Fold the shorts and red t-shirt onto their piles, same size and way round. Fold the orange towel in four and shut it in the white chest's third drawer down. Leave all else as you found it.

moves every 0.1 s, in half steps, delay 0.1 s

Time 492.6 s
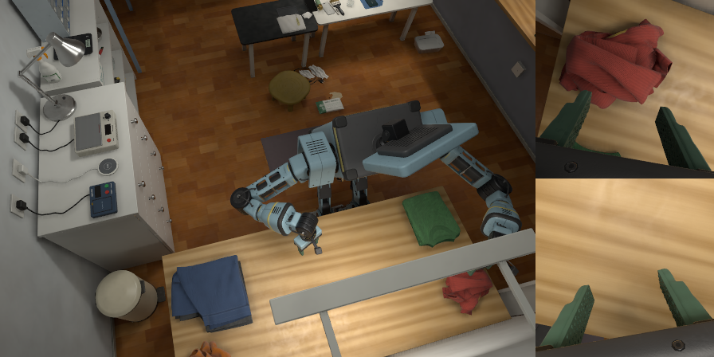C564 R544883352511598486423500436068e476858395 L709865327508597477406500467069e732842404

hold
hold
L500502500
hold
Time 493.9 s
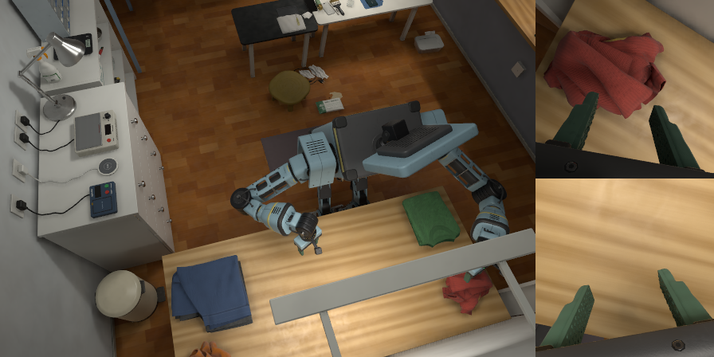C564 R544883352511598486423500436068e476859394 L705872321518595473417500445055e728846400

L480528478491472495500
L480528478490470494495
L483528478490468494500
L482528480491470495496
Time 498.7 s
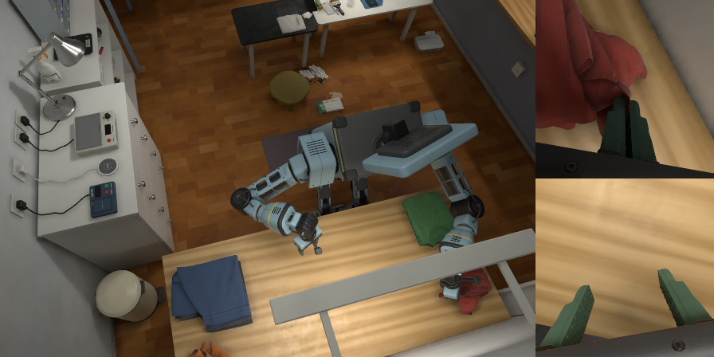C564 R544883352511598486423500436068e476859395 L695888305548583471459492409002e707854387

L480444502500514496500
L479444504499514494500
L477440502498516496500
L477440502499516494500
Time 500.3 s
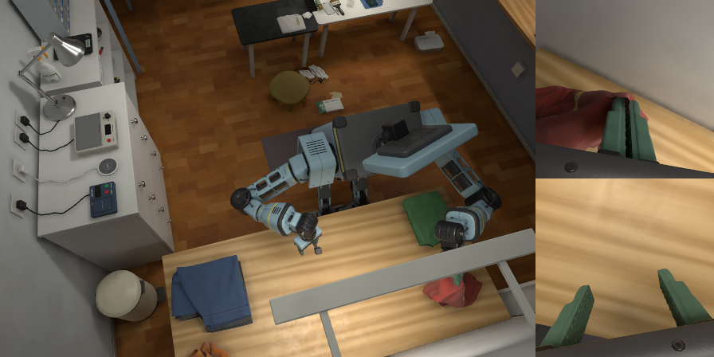C564 R544883352511598486423500436068e476859394 L670833308530568434411495454002e710831385

L459428510490532494500
L460432511490532494500
L460430511490532494500
L459432513490530494500
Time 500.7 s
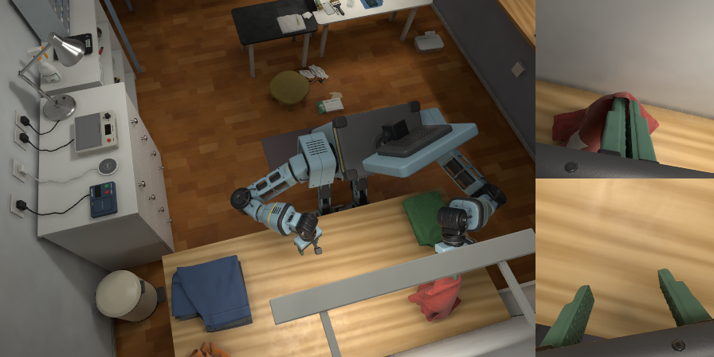C564 R544883352511598486423500436068e476859395 L662817311517562423403497477002e710823385

L459432513490530496500
L458434514489528498500
L460436515488526500500e496470502
L459436517487524502500
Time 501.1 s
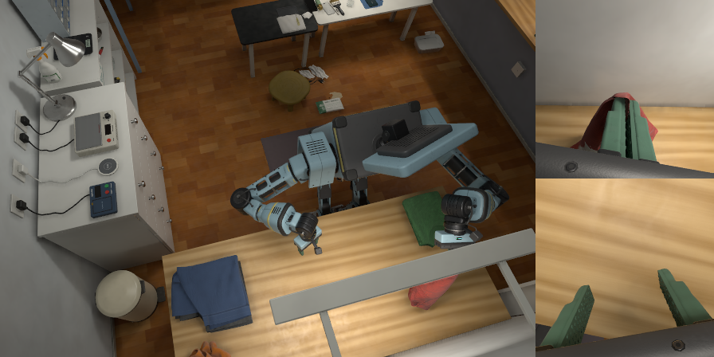C564 R544883352511598486423500436068e476859395 L653803313501555417400499498002e710818385

L462438519489524503500
L462442519489524503500
L462444519489522503500
L462444519489520503500
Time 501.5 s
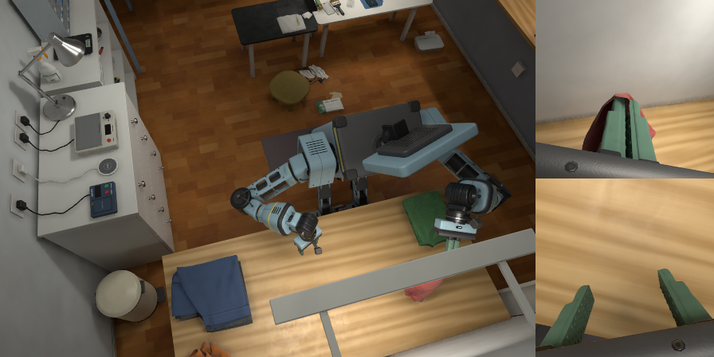C564 R544883352511598487423500436068e476858395 L645790318485548414401498516002e709813385

L464446520491520504500
L466450521491520504500
L466450521489520503500
L467452522490520501500
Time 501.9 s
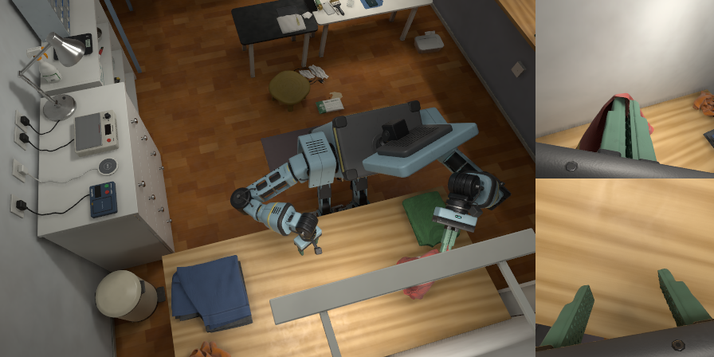C564 R544883352511598486423500436068e476858395 L637778322471541413405497530002e706810385

L469456521492518502500
L471460520492516502500
L472462518492516502500
L475464518493514503500
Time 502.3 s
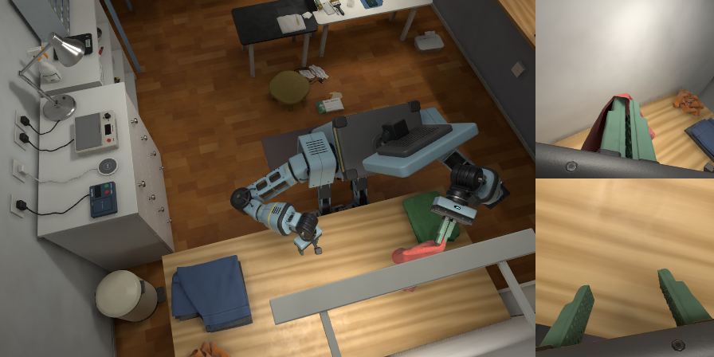C564 R544883352511598486423500436068e476858395 L630769327460535415409499542002e704807385

L476468516494512501500
L479474515494512501500
L486482510
hold
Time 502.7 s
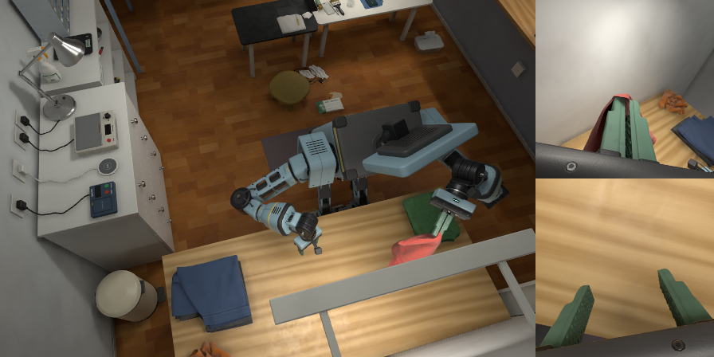C564 R544883352511598486423500436068e476858395 L625763330452531418414499550002e701804384

hold
hold
hold
hold
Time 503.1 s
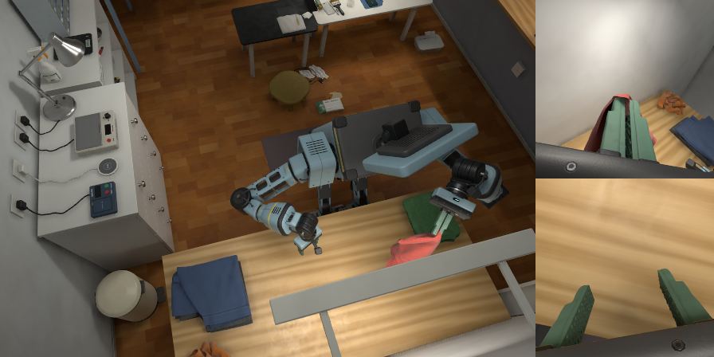C564 R544883352511598486423500436068e476858395 L625762330452531418414499550002e701804384

hold
hold
hold
hold
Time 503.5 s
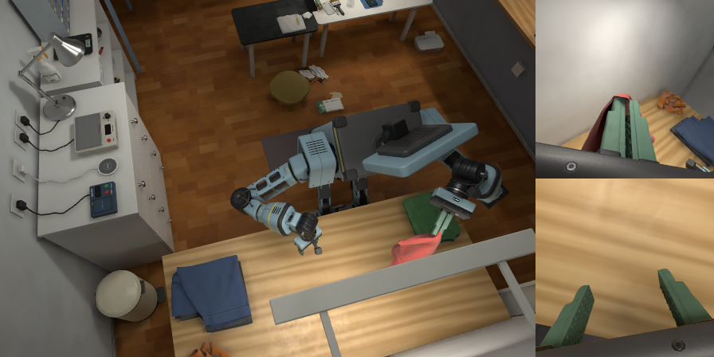C564 R544883352511598486423500436068e476858395 L625762330452531418414499550002e701804384

hold
hold
hold
hold
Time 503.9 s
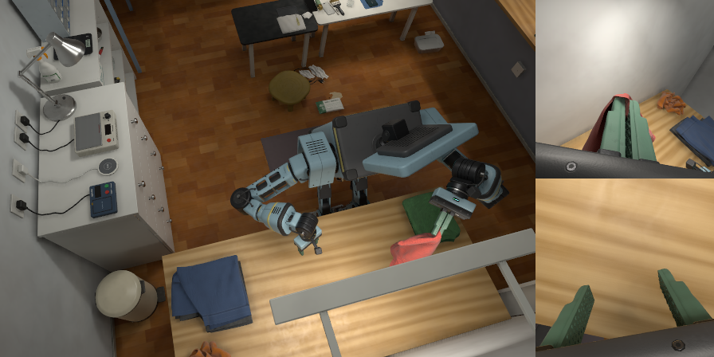C564 R544883352511598486423500436068e476858395 L625762330452531418414499550002e701804384

R500494500e497486498 L499494502
R501482498e491460499 L500480504498500499500e496486502
R501466498497500501500e489438503 L499462506e492474502
R501452498e490426505 L499450506e486462503
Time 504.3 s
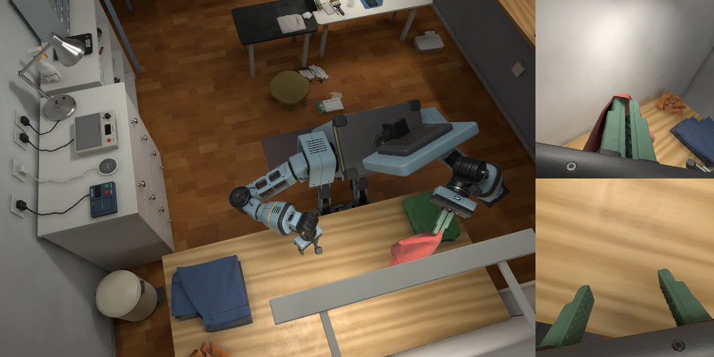C564 R544880351511598486423500436068e475855394 L625759331452531418414500550002e701802384

R500442500e492424502 L500442504498500499500e485456505
R500442500e496432502 L500442504e486454508
R500448500498500499500e497442505 L498444503e489454510
R500456500e499452506 L498452503497500501500e493460512
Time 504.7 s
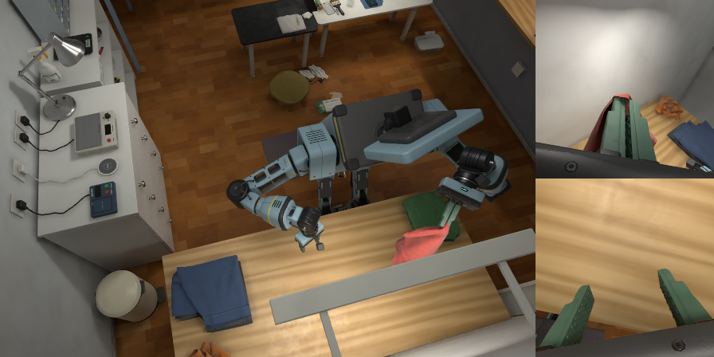C564 R544868351511598485423499437068e474839395 L625746332452530417414501550002e697793385

R500460500e501460506 L499460502e495466511
R500458500e503460507 L501460503e493464515
R500458500e504458509 L500456504e493458519
R502460501e504460509 L499458502e492460521
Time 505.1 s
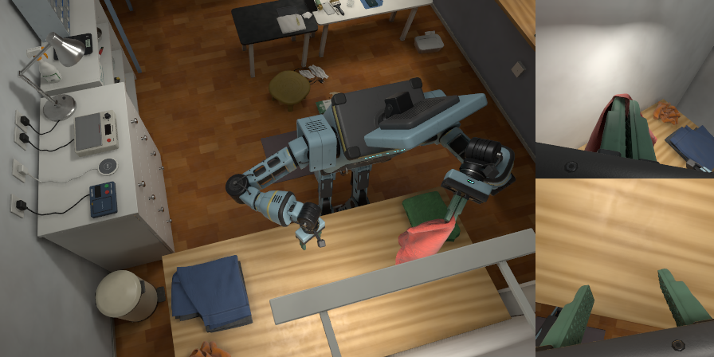C564 R544858351511598484423499437068e474829396 L625737333452529417414501550002e696784388

R502458501e506462509 L501460498e488462523
R499466502e507466511 L503470492e487470525
R499478502503500499500e508472514 L503482488503502499500e488480528
R501496503504500500500e509486508 L505502484504500500500e488496516
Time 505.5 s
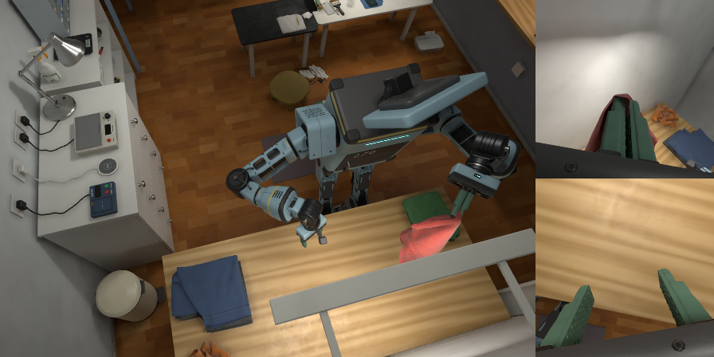C564 R544850352511598484423499437068e475821398 L625728332452529417414501550002e693776393

R502506501e506498501 L504514486503500502500
R500508500502500501500 L502514489
hold
hold
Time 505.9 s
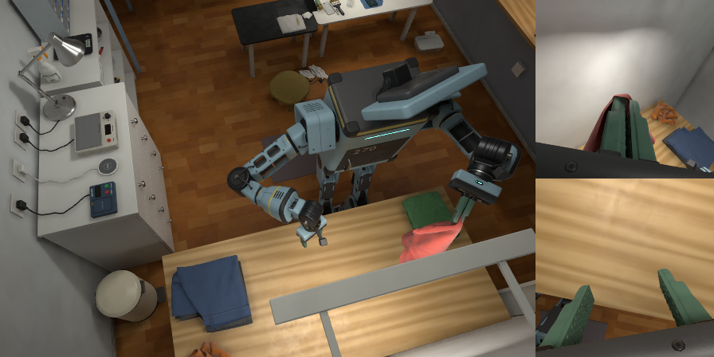C564 R544851352511599487423500437068e477820399 L626731329452531418414499550002e692777395

hold
hold
hold
hold
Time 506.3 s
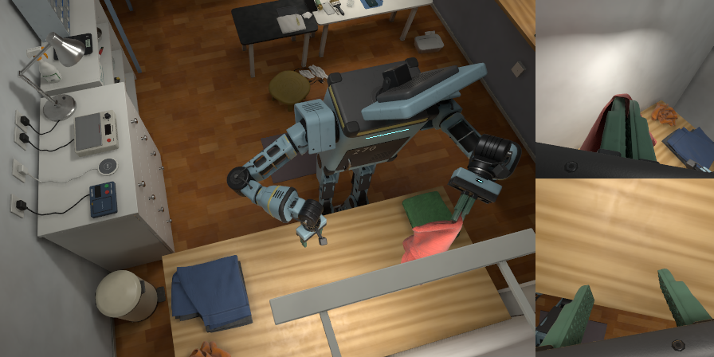C564 R544851352511598486423500437068e476819399 L625730330452531418414499550002e692776395

E496498
E477488
E452474
E434465
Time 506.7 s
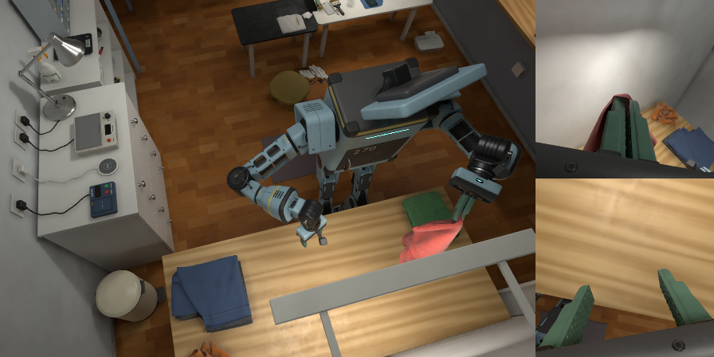C564 R544851352511598486423500437068e476819399 L625730330452531418414499550002e692776395

E437466
E458478
hold
hold
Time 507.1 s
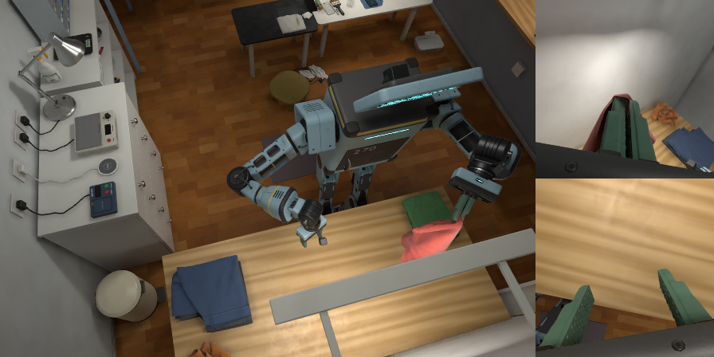C564 R544851352511598486423500437068e476819399 L625730330452531418414499550002e692776395

hold
hold
hold
hold
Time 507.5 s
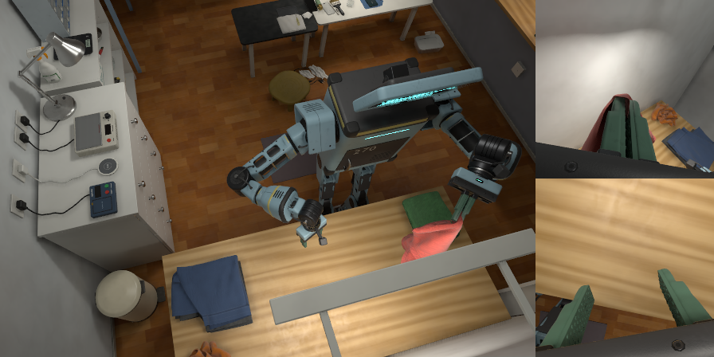C564 R544851352511598486423500437068e476819399 L625730330452531418414499550002e692776395

hold
hold
hold
hold
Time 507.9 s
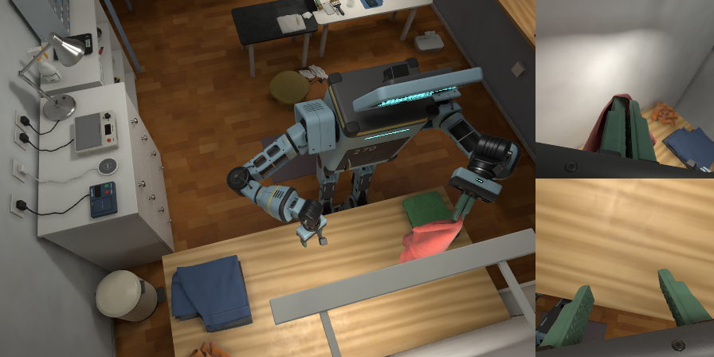C564 R544851352511598486423500437068e476819399 L625730330452531418414499550002e692776395

hold
R503496495499494496500
R509494488496490491500
R510494484495486486500
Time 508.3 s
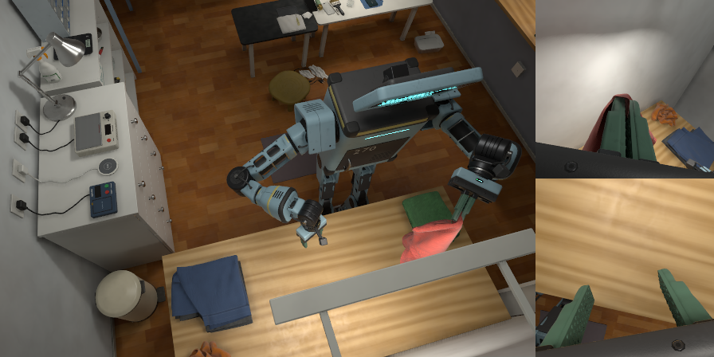C564 R545850351514598486425501434068e476819399 L625730330452531418414499550002e692776395

R513494483495484486500
R513492481496484484500
R516492479494484482500
R516492477494482482500
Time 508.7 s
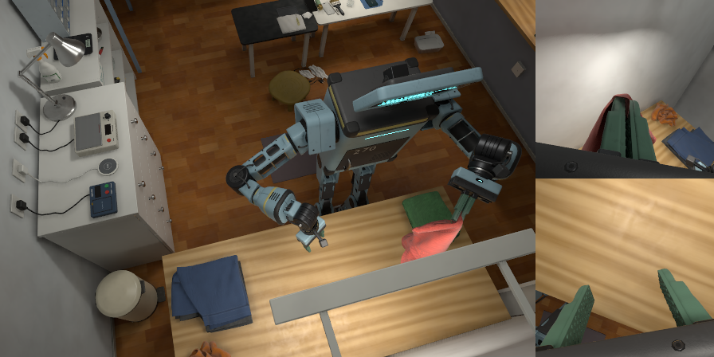C564 R547849347526595485433507426068e475819400 L625730330452531418414499550002e692776395

R516490477492480482500
R519488476493478480500
R517488475493478478497
R519488474491478477500
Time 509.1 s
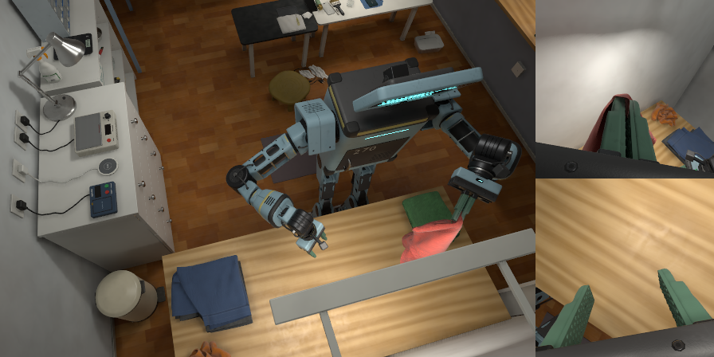C564 R551846342542590486446512416068e476820401 L625730330452531418414499550002e692776395

R519488474491478477500
R519488474491476477500
R517486473491476477500
R519486476491476477500
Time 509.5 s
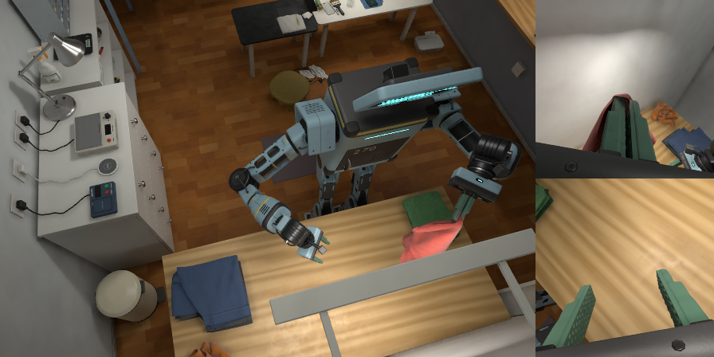C564 R555844336559580489464514408065e478824400 L625730330452531418414499550002e692776395

R519486476493476478497
R519488476493476478500
R517488475491478477500
R516488477491478477500
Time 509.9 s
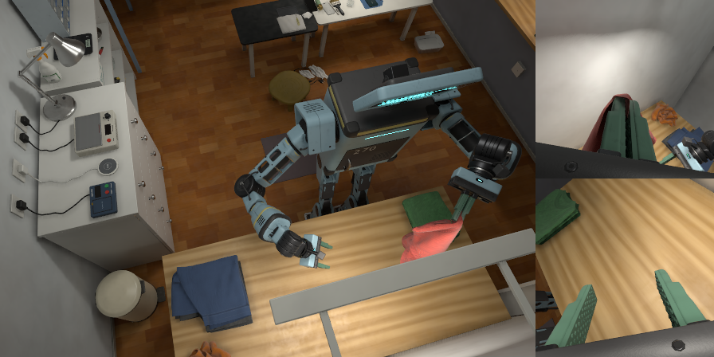C564 R559841331573569497483513402062e483829396 L625730330452531418414499550002e692776395

R514486477493478480500
R514486479493478480500
R516488479493480480500
R513490481494482482500
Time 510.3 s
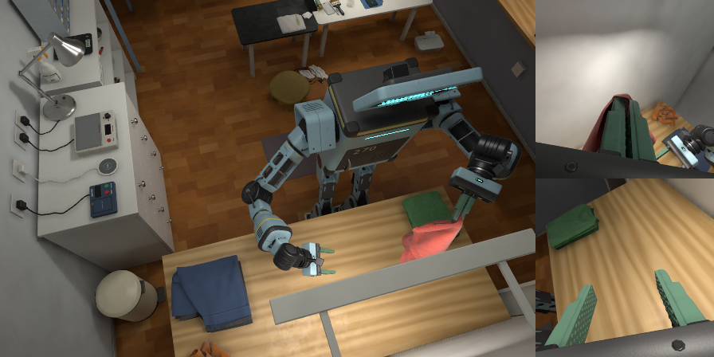C564 R562838326583556507502509400062e490833391 L625730330452531418414499550002e692776395

R513490483494482484497
R510490484494482484500
R510490484495484486500
R508492486495488488500
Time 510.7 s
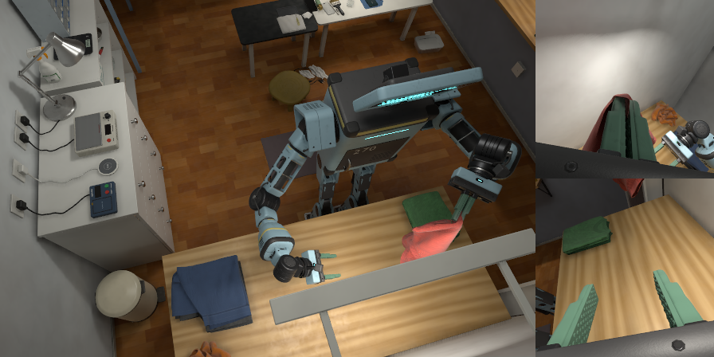C564 R565836322588546516516504401059e498835385 L625730330452531418414499550002e692776395

R507494489497490489500
R503496495498494493500
hold
R500498500500500500500
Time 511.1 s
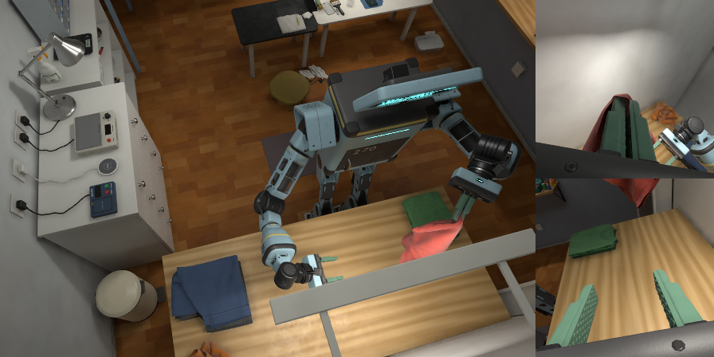C564 R566835320589541520522500403059e503835382 L625730330452531418414499550002e692776395

hold
R500498500500500500504
R497482497
R495460497500500498507
R493444496
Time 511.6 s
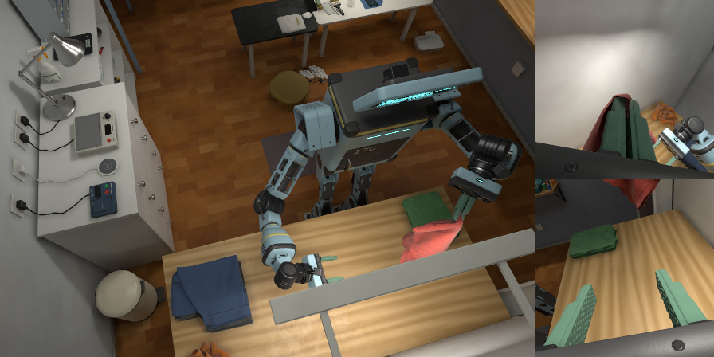C564 R566834320589540521522500403063e503834381 L625730330452531418414499550002e692776395

R493434494501500496506
R491426494
R491424494501500496506
R491420494501500496500
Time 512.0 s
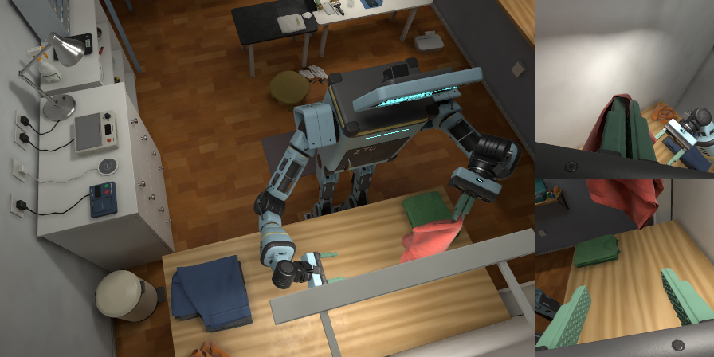C564 R564820319590538521522500403075e503829378 L625730330452531418414499550002e692776395

R493420494501500496505
R493424494501500496500
R493430494501500496504
R493440494
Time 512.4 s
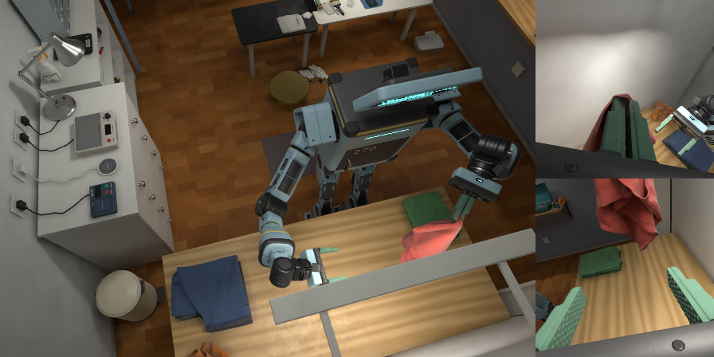C564 R562803318591536521522500402086e505821373 L625730330452531418414499550002e692776395

R495452495500500498500
R497474497
hold
R500500500
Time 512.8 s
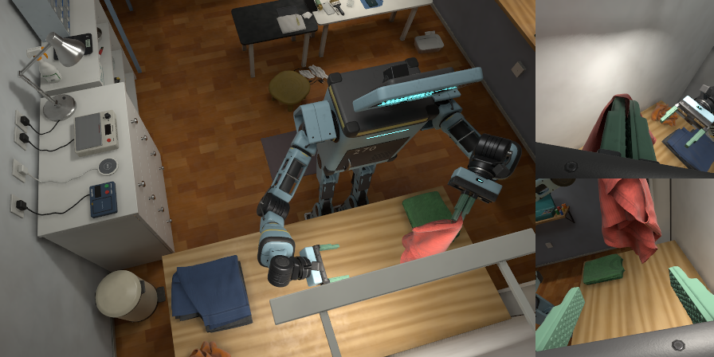C564 R561793316592534521522500402090e506815370 L625730330452531418414499550002e692776395

hold
L500500502500502500500
R499510504 L499504504500506498500
R500522508e484516512 L498510508500512498500
R499532510e481522518 L498516510500516498500
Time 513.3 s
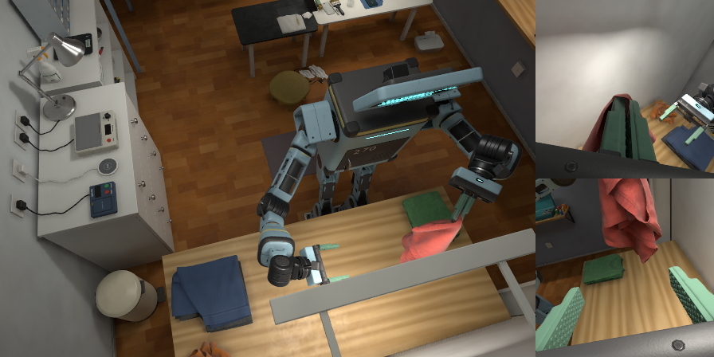C564 R561794317592534521522500402090e506816370 L625730331450531419415500553002e692776395

R499536512 L498518510500518498500
R499536512 L497516514500520500500
R498542514 L497518514502522500500
R500546516 L497522514500522498500
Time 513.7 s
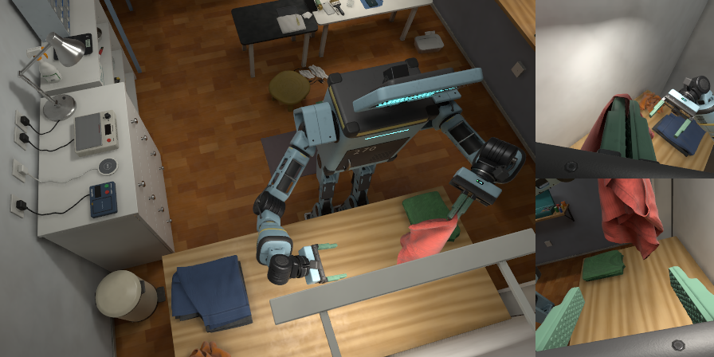C564 R561802320592534521522500402090e503821374 L625734333439532427423500564002e694780395

R500546516 L497522514500524498500
R500550516 L496524515500526498500
R498552516 L497524518500526498500
R498554516 L497524520501528496500
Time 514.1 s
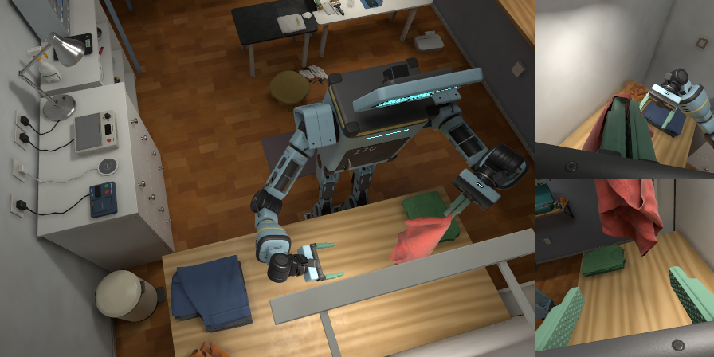C564 R561813323592534521522500402090e500827379 L624739336428533439436501577002e695786395

R499554518 L497526520503528497500
R499554520 L497526520502528499500
R499556518 L497528520500530498500
R499558518500502500500 L497528520500530498500
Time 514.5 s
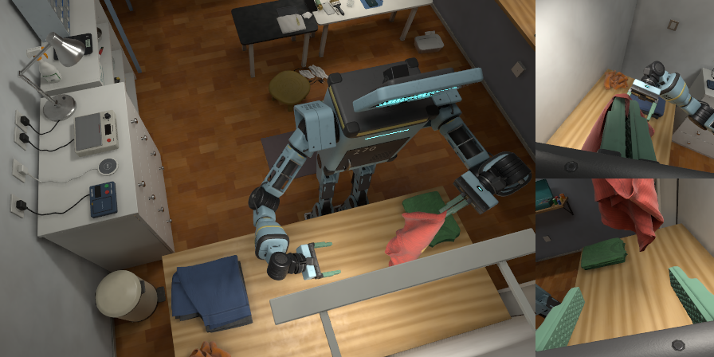C564 R561824327592534521522500402090e497834385 L624745341418535455453501588002e696791395

R499558518 L497528520500530498500
R497556518e488520530 L499526520501530496500
R499558520e489518528 L499526520501530496500
R499558520 L499526520502528499500
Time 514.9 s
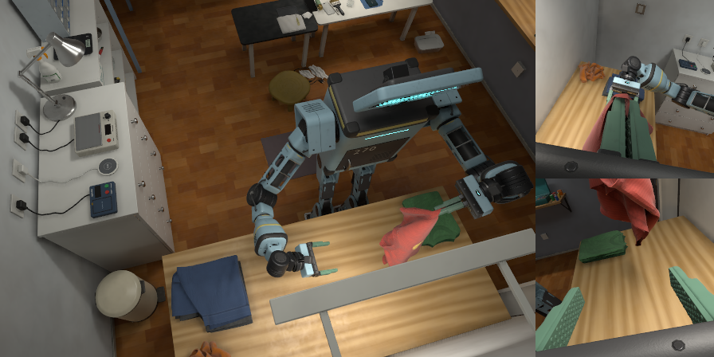C564 R561837331592534520521500402090e495840391 L623750345411537475474502596002e694795394

R499556518 L499528520502528499500
R500552516 L499524520500528498500
R500552516 L501524519501526496500
R499550518 L501524519501524496500
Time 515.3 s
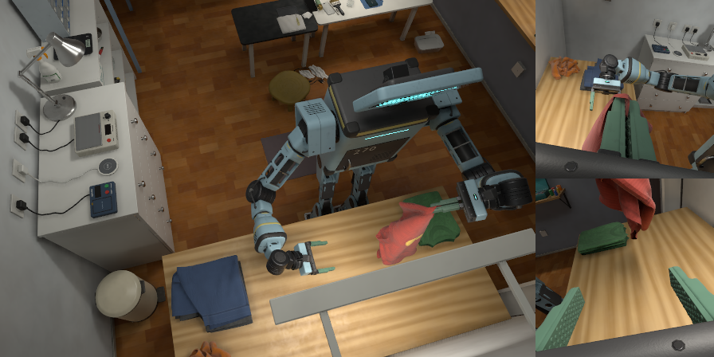C564 R561849335592534520521500402090e494844397 L623756349408538494494501600002e692798394

R500548516 L501522519500524498500
R500544515 L500522516500524498500
R500544515 L500520515500524498500
R499540512 L500518515500520498500
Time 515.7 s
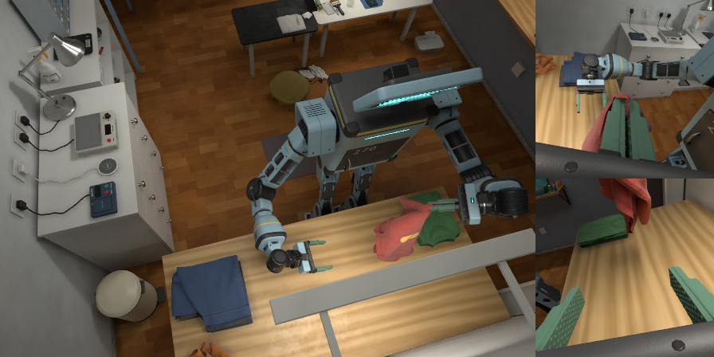C564 R561859339592534520521500402090e494848402 L623761353409540510512501599002e690799393

R499536512 L503516513500518498500
R499532510498500500500 L503514513500516498500
R500528508 L501514511502514499500e502498500
R499516506500500500500
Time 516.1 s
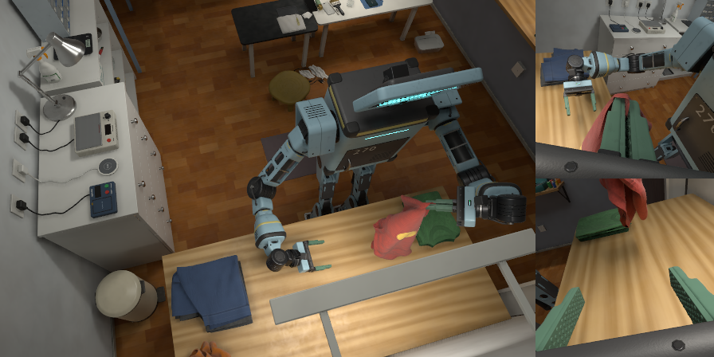C564 R560866341592534520522499402090e494850405 L624764356411541522524500597002e688799392

L502502500500504500500
hold
hold
hold
